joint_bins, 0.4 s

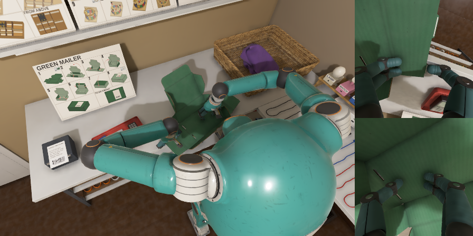R joints 70 39 -73 108 60 -82 -6, 409 -59 19, 14 4 -99, 2 100 4, 43, tips 0 -32 144, 12 28 146, -12 28 146. L joints 60 64 -78 130 47 -72 15, 350 191 3, 23 -4 -97, -32 94 -12, 46, tips 0 33 128, 12 -30 130, -12 -31 131. Torso joints 476. Base. Camera -119 346 936, 52 -22 -83, -37 -93 2

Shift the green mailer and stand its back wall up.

128 128 128 128 128 128 127 81 128 128 128 128 128 128 128 128 128 131 115 129 121 129 122 131 81 128 127 128 128 128 129 128 128 128 128 128 128 128
